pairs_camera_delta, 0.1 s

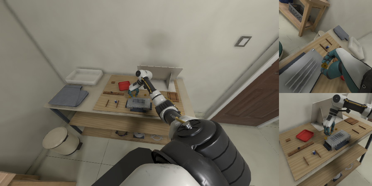R -49 21 831, 0 70 71, -100 7 -7, 15, tips 15 32 124, 24 61 125, 6 64 125, -10 43 56, -22 42 51. Base. Head -39 45. Camera 719, 0 -70 -72

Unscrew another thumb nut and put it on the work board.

position x=+33 y=-36 z=+37 rotation rx=+0.4 ry=+17.7 rz=+18.3 grip=-15 thumb thumb_x=+2 thumb_y=+23 thumb_z=-8 index index_x=-2 index_y=-10 index_z=-4 middle middle_x=-1 middle_y=-14 middle_z=-6 ring ring_x=+0 ring_y=+0 ring_z=+0 little little_x=+1 little_y=-1 little_z=+0 | base forward=+0 left=+0 turn_left=+0.0
